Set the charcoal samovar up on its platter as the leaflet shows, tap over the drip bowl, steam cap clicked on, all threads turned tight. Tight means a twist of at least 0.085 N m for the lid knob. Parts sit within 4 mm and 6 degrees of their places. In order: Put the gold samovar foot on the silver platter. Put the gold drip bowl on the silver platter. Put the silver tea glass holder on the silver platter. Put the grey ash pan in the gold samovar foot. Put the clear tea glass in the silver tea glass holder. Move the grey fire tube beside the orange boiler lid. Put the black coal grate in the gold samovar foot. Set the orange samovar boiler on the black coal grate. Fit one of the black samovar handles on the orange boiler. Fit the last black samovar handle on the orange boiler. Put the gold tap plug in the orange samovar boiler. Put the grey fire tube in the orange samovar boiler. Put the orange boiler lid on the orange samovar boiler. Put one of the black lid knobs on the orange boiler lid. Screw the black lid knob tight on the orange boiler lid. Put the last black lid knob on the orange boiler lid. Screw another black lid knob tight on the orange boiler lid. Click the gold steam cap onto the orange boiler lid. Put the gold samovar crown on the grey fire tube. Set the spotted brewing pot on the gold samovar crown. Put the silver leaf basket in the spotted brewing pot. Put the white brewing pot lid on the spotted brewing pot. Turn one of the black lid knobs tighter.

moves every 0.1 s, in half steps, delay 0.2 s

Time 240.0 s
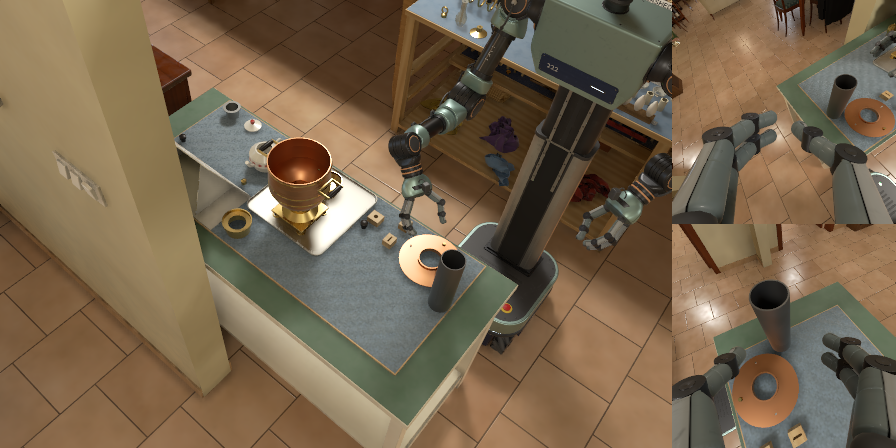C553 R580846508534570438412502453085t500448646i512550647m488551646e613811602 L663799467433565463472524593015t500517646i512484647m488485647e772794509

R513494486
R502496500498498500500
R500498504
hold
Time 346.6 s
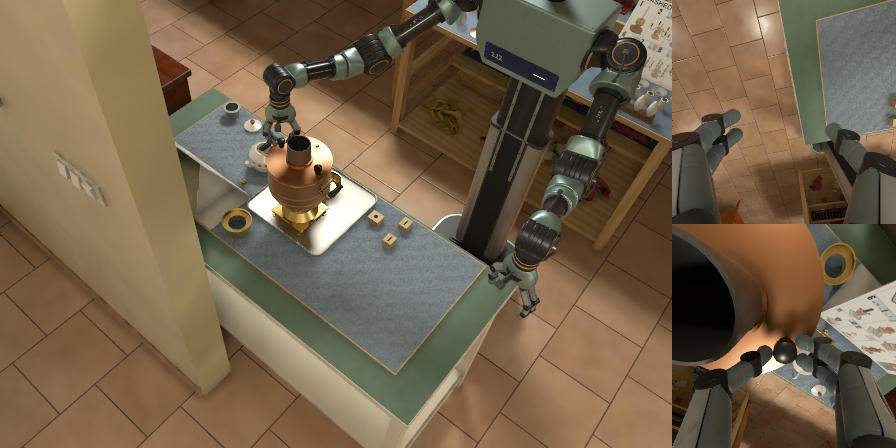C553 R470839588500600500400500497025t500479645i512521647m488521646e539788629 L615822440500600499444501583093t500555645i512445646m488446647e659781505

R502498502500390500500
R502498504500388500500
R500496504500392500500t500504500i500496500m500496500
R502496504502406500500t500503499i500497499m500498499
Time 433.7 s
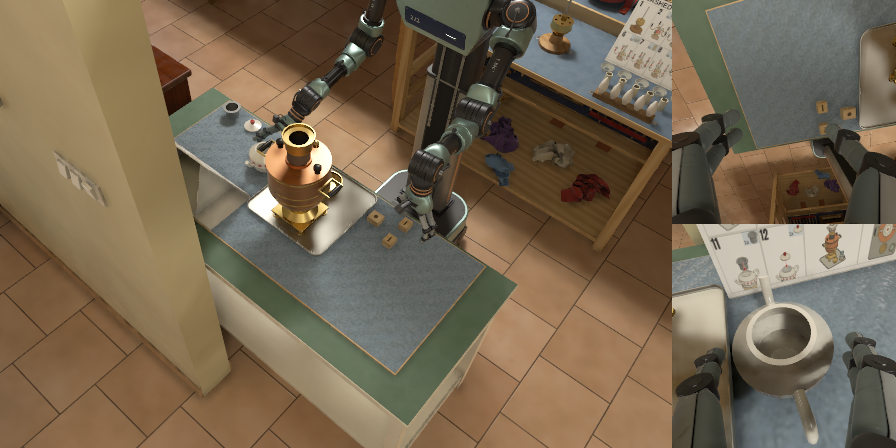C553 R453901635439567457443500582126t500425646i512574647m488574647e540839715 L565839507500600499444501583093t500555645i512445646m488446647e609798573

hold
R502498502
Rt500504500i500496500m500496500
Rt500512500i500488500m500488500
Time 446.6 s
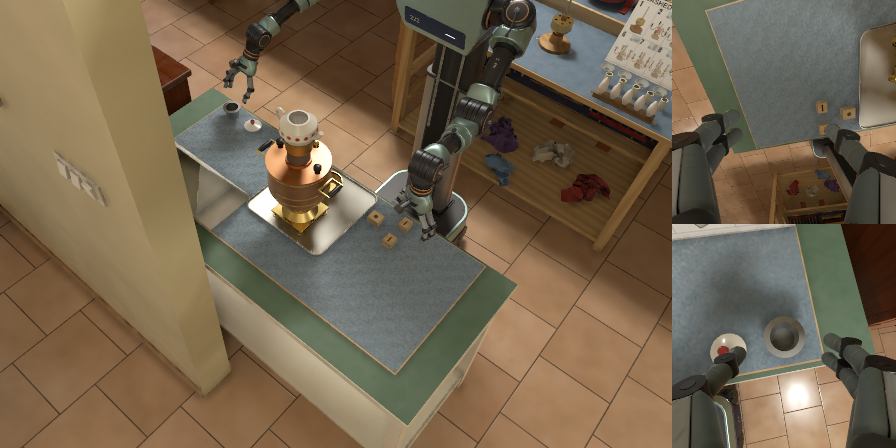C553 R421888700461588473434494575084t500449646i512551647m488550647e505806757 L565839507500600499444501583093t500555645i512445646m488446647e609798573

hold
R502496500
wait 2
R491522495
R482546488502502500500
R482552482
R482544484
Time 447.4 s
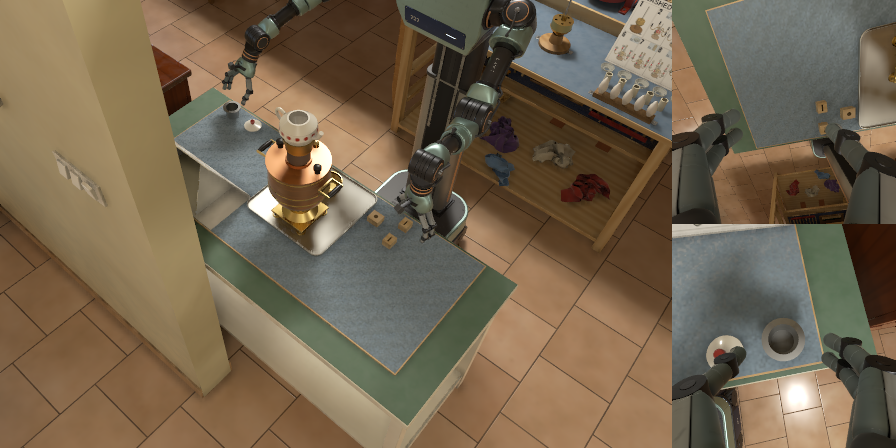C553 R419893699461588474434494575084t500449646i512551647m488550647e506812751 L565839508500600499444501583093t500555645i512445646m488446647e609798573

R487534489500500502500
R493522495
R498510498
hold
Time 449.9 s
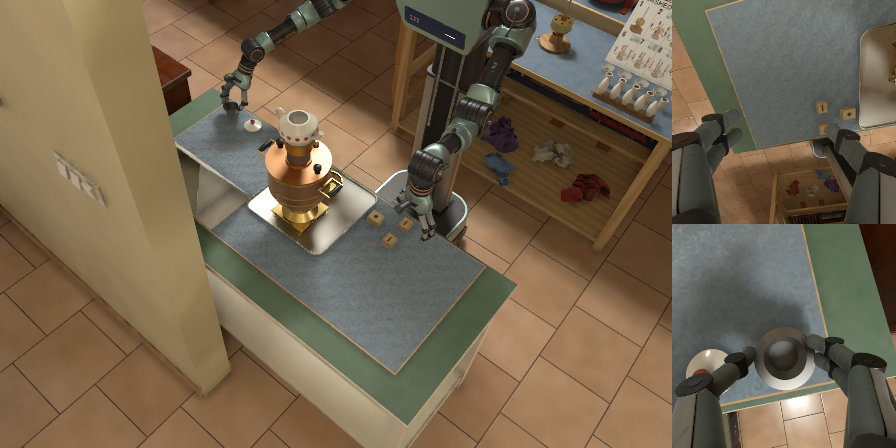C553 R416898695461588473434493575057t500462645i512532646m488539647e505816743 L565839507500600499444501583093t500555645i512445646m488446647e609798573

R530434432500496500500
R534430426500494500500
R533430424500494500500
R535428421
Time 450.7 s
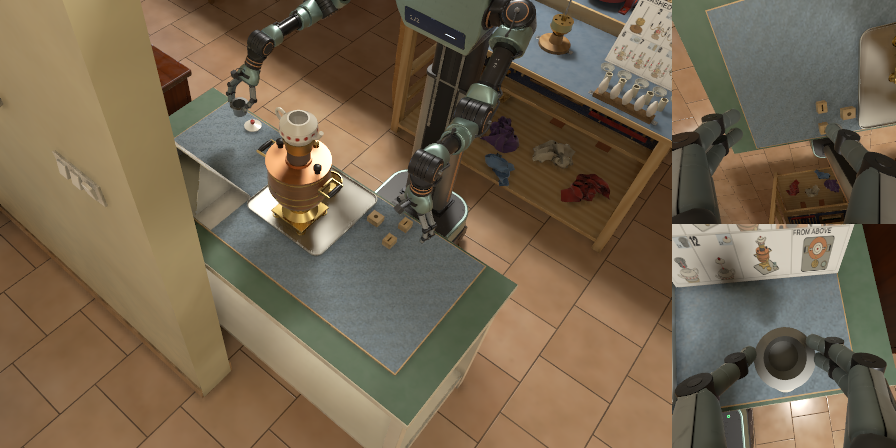C553 R429870664463588471429493570057t500462645i512532646m488539647e505818739 L565839507500600499444501583093t500555645i512445646m488446647e609798573

R535428421500494500500
R533428424
R534430426500496500500
R532436430500494500500
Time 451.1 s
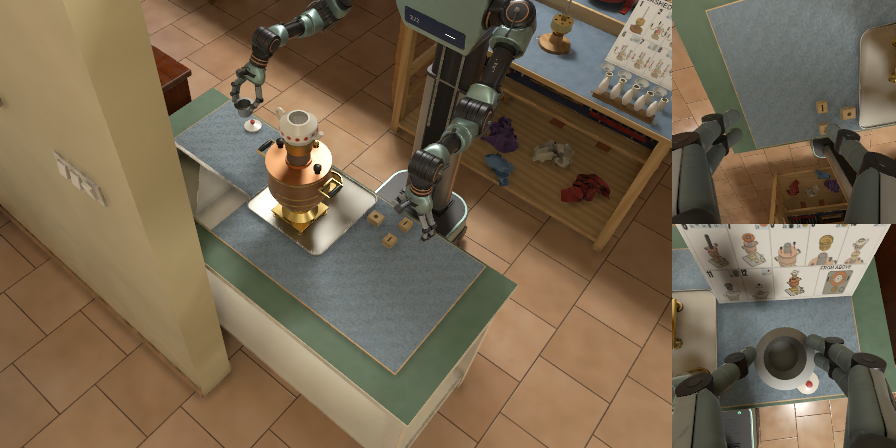C553 R436855647464588470427493568057t500462645i512532646m488539647e505823725 L565839507500600499444501583093t500555645i512445646m488446647e609798573

R526446443
R519460459500498500500
R512478481
hold
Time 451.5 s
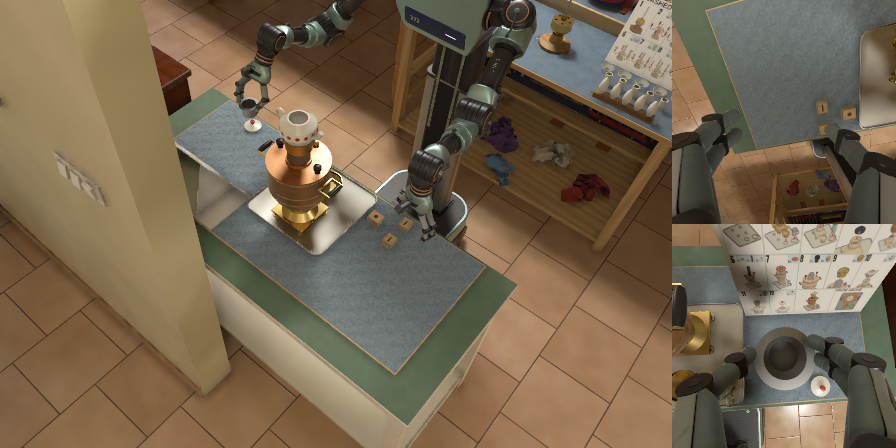C553 R441843634465588469425493565057t500462645i512532646m488539647e507825709 L565839507500600499444501583093t500555645i512445646m488446647e609798573

hold
R500498502
B499501500
B492506500
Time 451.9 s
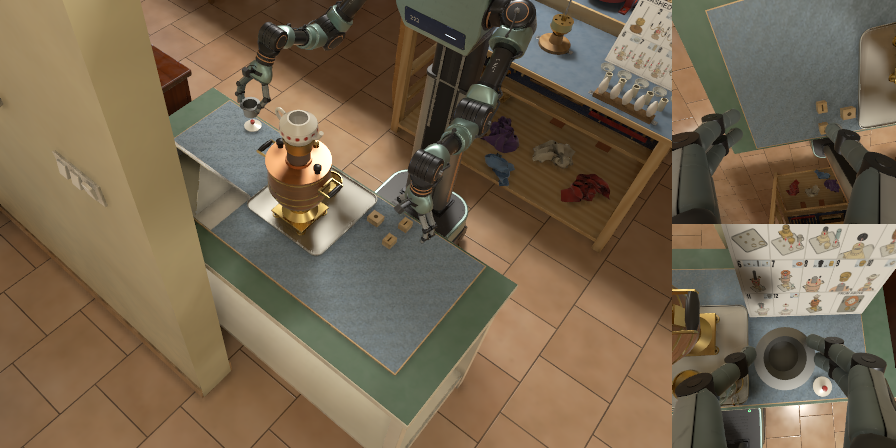C553 R442842633465588469425493565057t500462645i512532646m488539647e507825708 L565839507500600499444501583093t500555645i512445646m488446647e609798573

B480513501
B470520501
B468521501
B475517500
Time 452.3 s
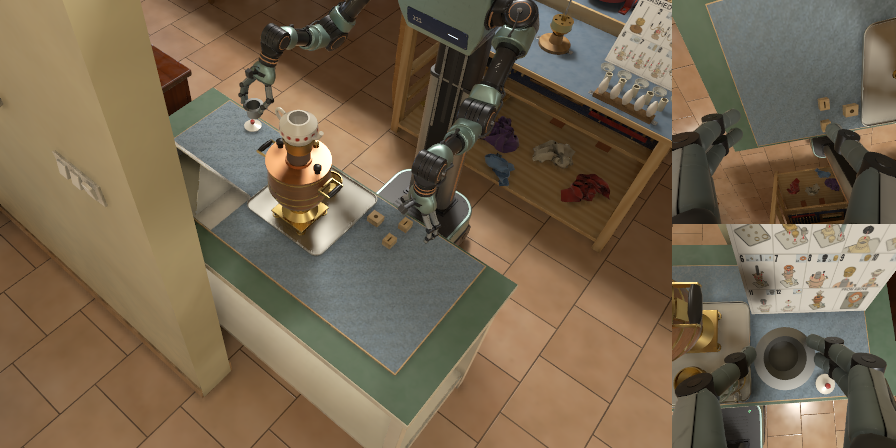C553 R446844634466589469424493565057t500462645i512532646m488539647e511825709 L570839509501600499444501583093t500555645i512445646m488446647e613798574

hold
R483510496500500498500
R475516493
hold
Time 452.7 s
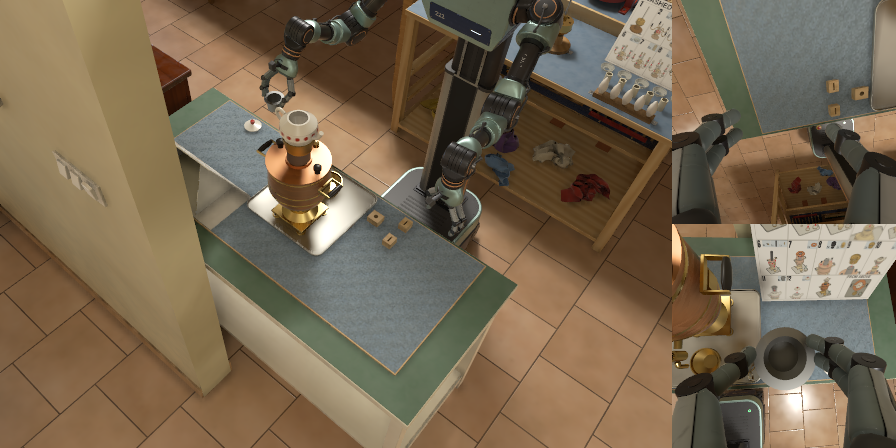C553 R460841638464588468425493565057t500462645i512532646m488539647e523825712 L584838512499600499444500583093t500555645i512445646m488446647e625797577

hold
hold
hold
hold
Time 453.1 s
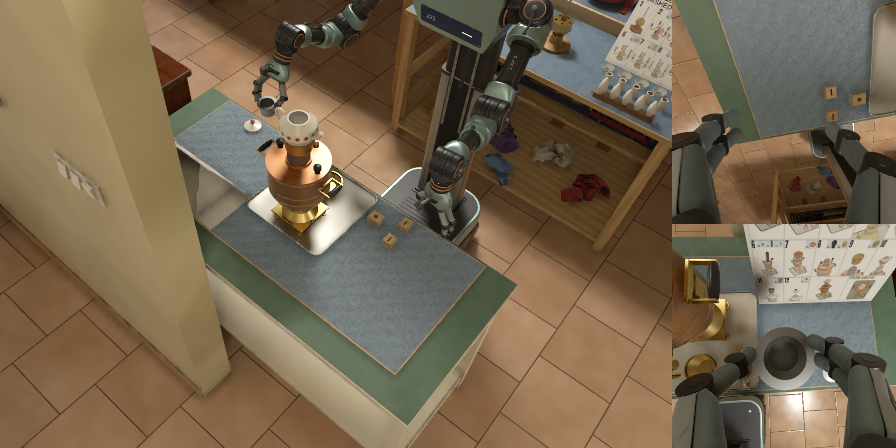C553 R457843637465588468424493565057t500462645i512532646m488539647e522825713 L581839512500600499444501583093t500555645i512445646m488446647e625798577

hold
hold
R500478480
R505450457
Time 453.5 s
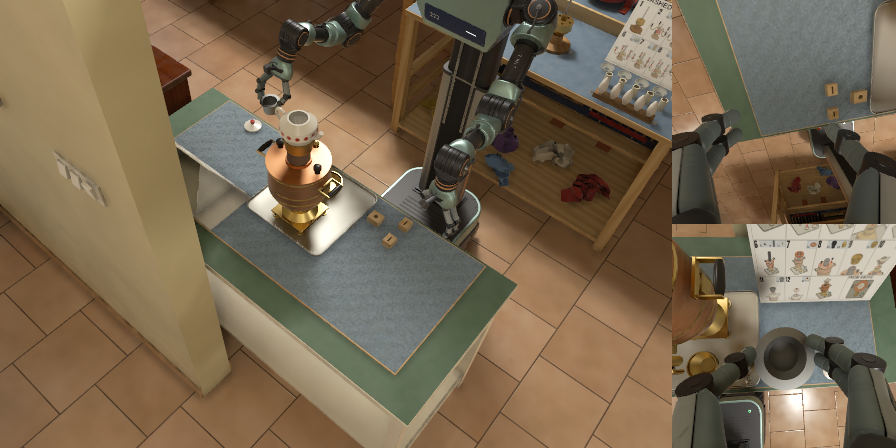C553 R457843637465588469424493565057t500462645i512532646m488539647e522825712 L581839511500600499444501583093t500555645i512445646m488446647e624797577

R509432439500500502500
R512424430 L508498501
R516422432500498502500
R518420433
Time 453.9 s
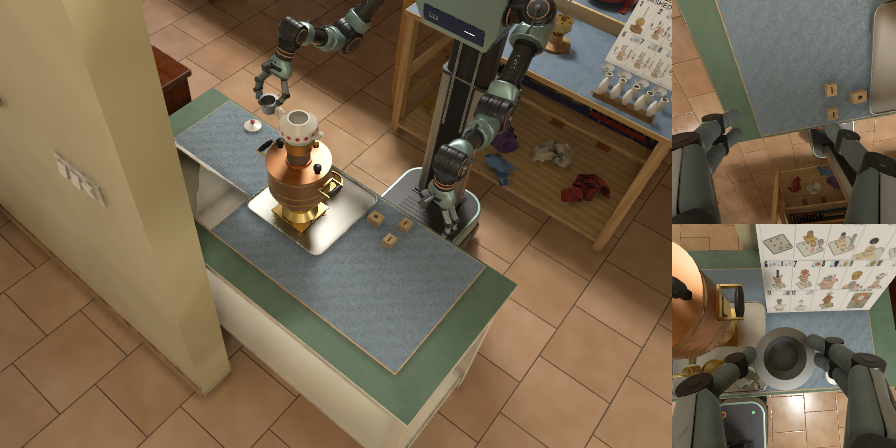C553 R458832627465588469425493565057t500462645i512532646m488539647e522823700 L581839512500600499444501583093t500555645i512445646m488446647e625798577

R523416437502496502500
R529414438502496502500
R534416444502496504500 L502498504
R536416446502496504500
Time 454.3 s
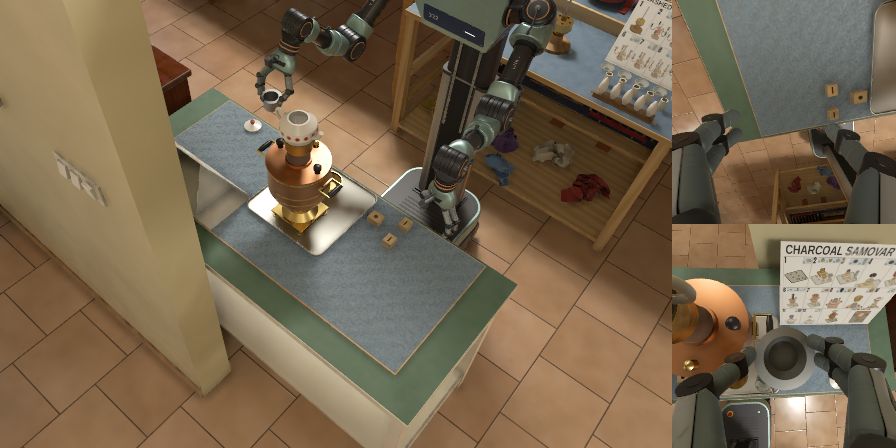C553 R462815612465588469423491563057t500462645i512532646m488539647e523815679 L581839511500600499444501583093t500555645i512445646m488446647e625798577

R540414449502494504500
R543418451502494504500
R543428439500494500500
R542448427498496496500
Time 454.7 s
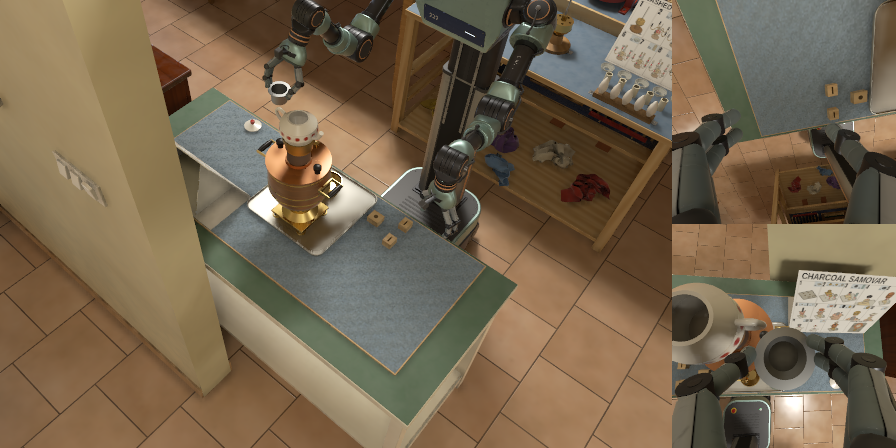C553 R471794598463588469421488560057t500462645i512532646m488539647e528800659 L581839512500600499444501583093t500555645i512445646m488446647e625798577

R539470417495496494500
R535494419495494494500
R530504430498494496500
R523506451498494498500
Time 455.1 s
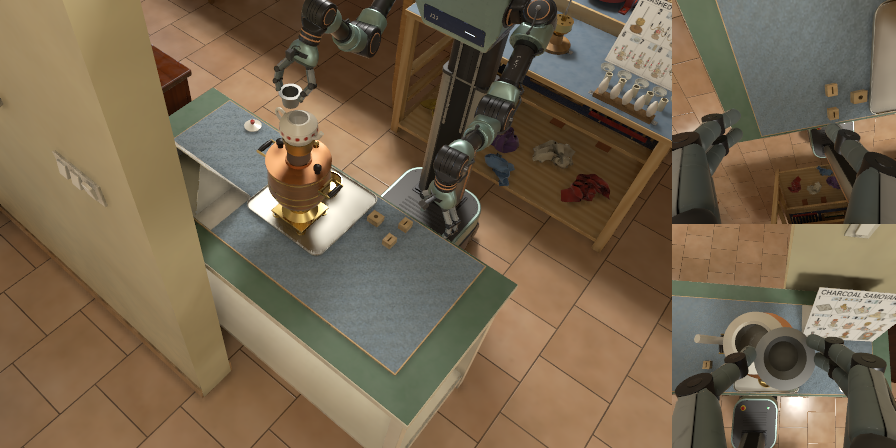C553 R480788580468588466418492557057t500462645i512532646m488539647e533788650 L582839511500600499444501583093t500555645i512445646m488446647e625798577

R511504477
R504500498
hold
hold
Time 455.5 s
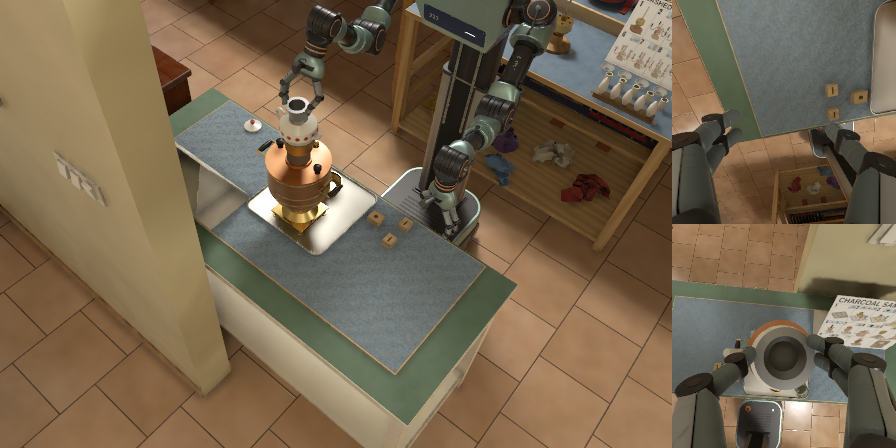C553 R483789573469589465417493555057t500462645i512532646m488539647e535785648 L582839511500600499444501583093t500555645i512445646m488446647e625798577

hold
hold
R500500504
R499500506
hold
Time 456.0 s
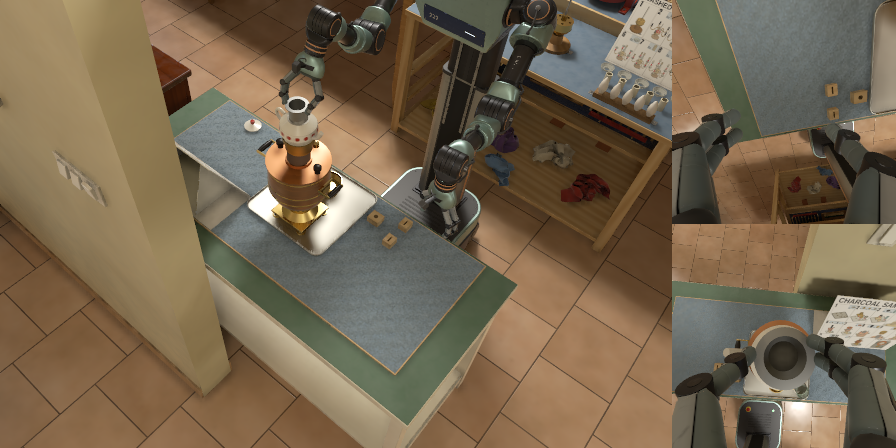C553 R483789573469588465417493555057t500462645i512532646m488539647e535785648 L582839511500600499444501583093t500555645i512445646m488446647e625798577

hold
hold
R505502506
R509504507498502502500
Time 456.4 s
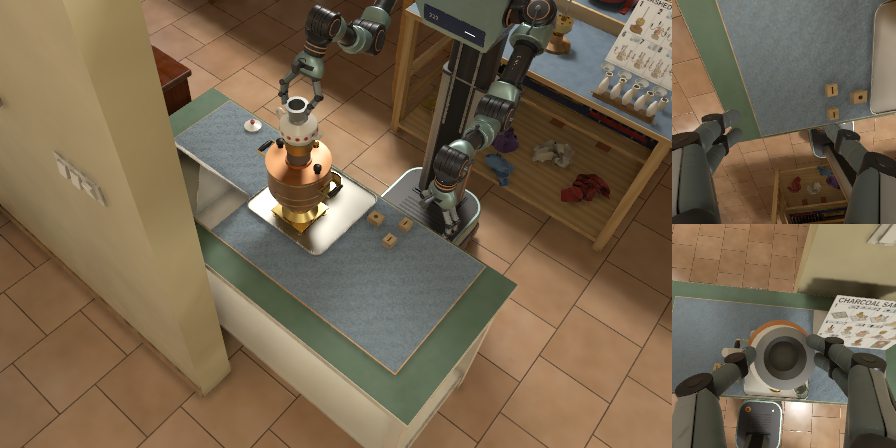C553 R483789573469588465417493555057t500462645i512532646m488539647e535786648 L581839512500600499444501583093t500555645i512445646m488446647e625798577

hold
hold
hold
hold
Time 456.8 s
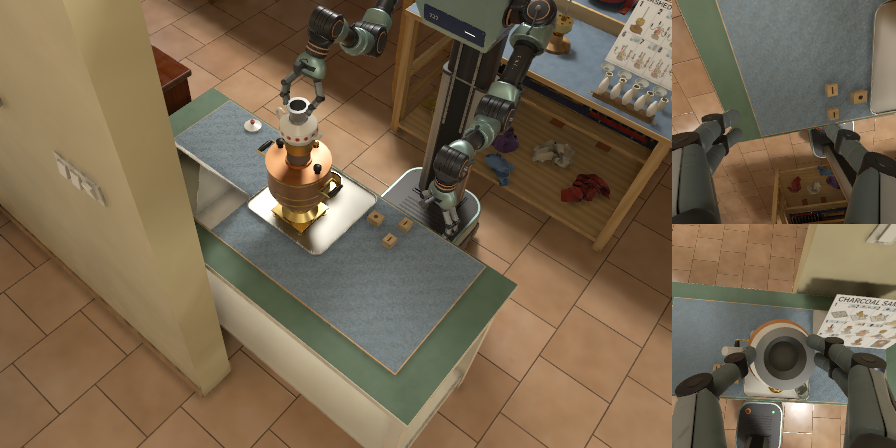C553 R484790574468588465417492556057t500462645i512532646m488539647e536788648 L582839511500600499444501583093t500555645i512445646m488446647e625798577

R502500502500498502500
R502506502
R502510502
R500508502
R500508504
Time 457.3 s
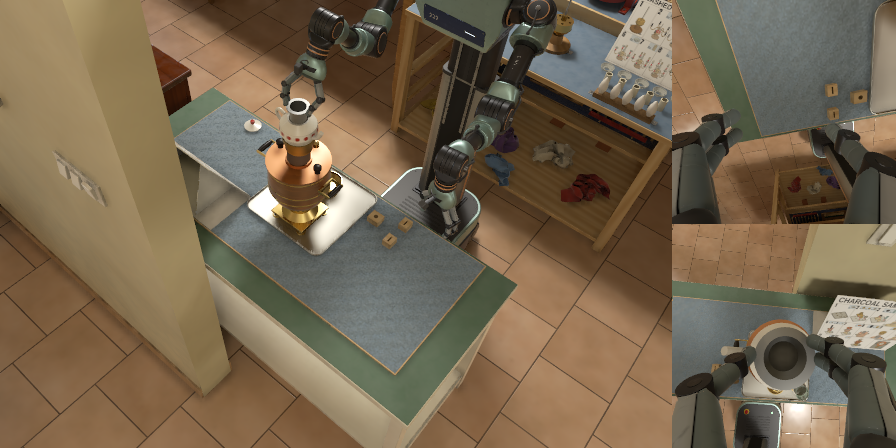C553 R484791574468588464417492555057t500462645i512532646m488539647e537788648 L581839511500600499444501583093t500555645i512445646m488446647e625798577

R500510504
R500508504
R500508504
R500510504
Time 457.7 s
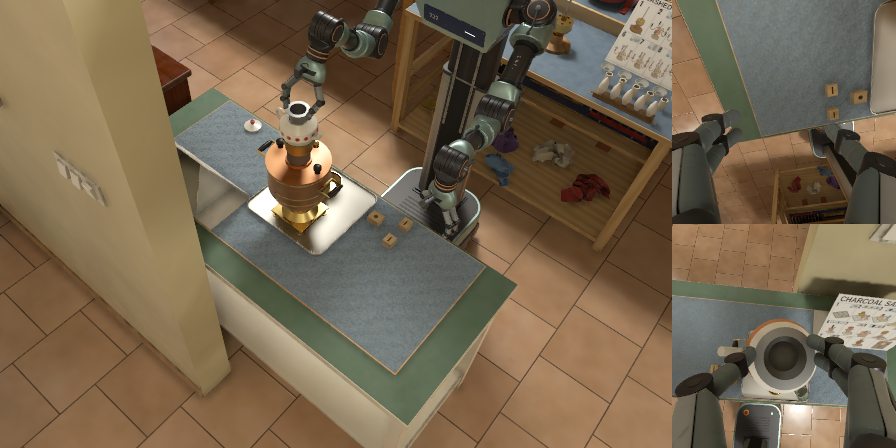C553 R484794574468588464417492555057t500462645i512532646m488539647e538790648 L581839511500600499444501583093t500555645i512445646m488446647e625798577

R500510504
R500510504
R500508504
R502510504
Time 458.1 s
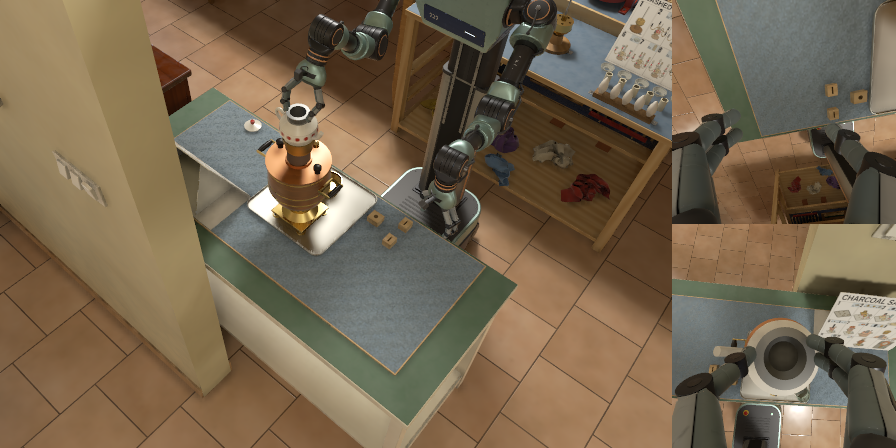C553 R484796574468588464417492555057t500462645i512532646m488539647e538792649 L581839511500600499444501583093t500555645i512445646m488446647e625798577

R502510504
R500510502
R500508502
R500508504
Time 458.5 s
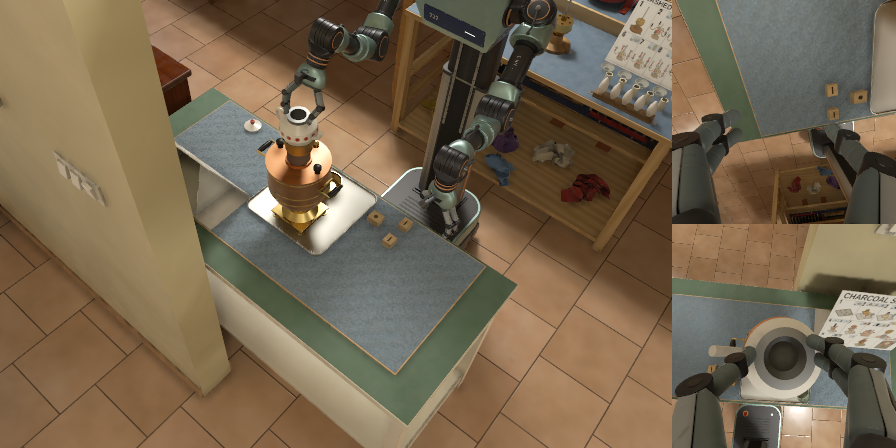C553 R484799574468588464417492555057t500462645i512532646m488539647e539793649 L581839511500600499444501583093t500555645i512445646m488446647e625798577

R500508504
R500506504
R500498504
R500498504
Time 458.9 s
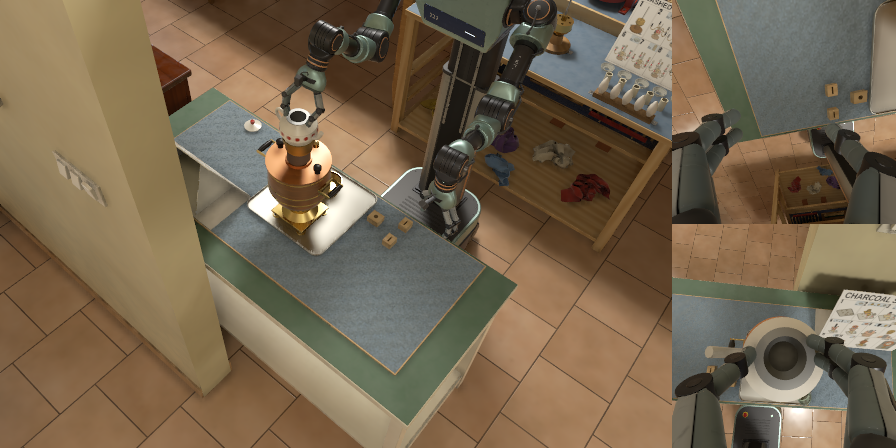C553 R484800573467587464417492555057t500462645i512532646m488540647e539794650 L582839512500600499444501583093t500555645i512445646m488446647e625798577

hold
hold
hold
hold
Rt500504500m500494499
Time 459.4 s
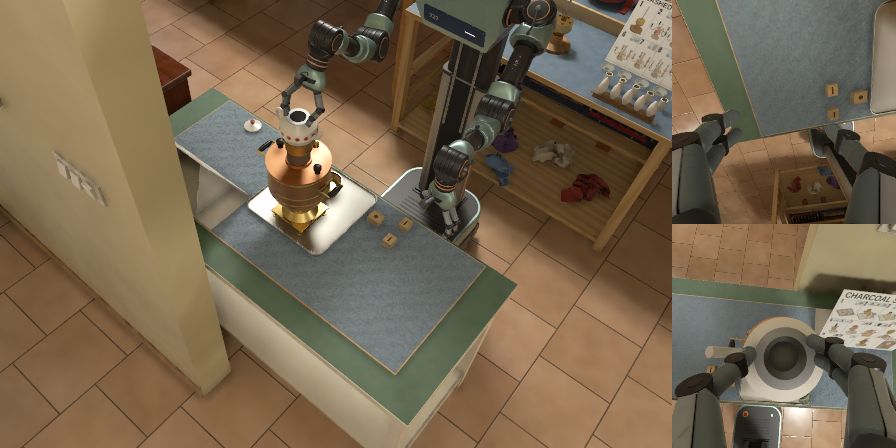C553 R484800574468588464417492555057t500462645i512532646m488540647e539794650 L582839511500600499444501583093t500555645i512445646m488446647e625798577

Rt500501500m500498500
R502498504t500499500i500501500m500501500
Rt500498500i500503500m500502500
Rt500497500i500504500m500503500
Rt500496500i500505500m500504500
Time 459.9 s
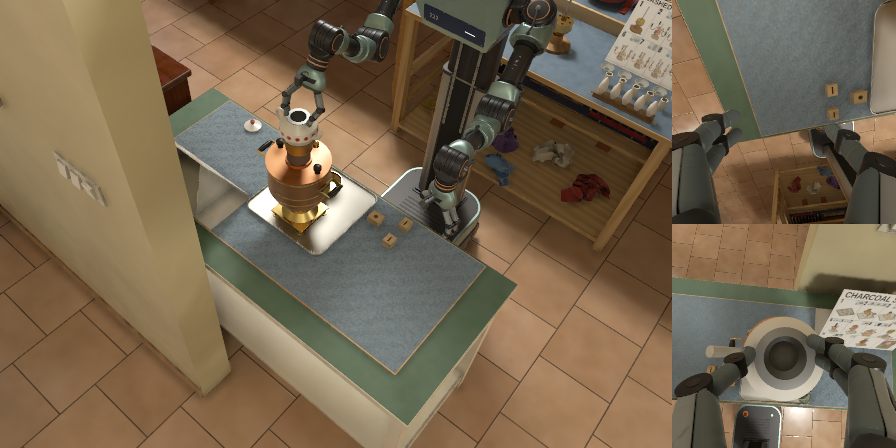C553 R484800574468588464417492555060t500460645i512533646m488541647e539794650 L581839511500600499444501583093t500555645i512445646m488446647e625798577

Rt500492500i500512500m500508500
Rt500494500m500504500
Rt500497500m500501500
hold
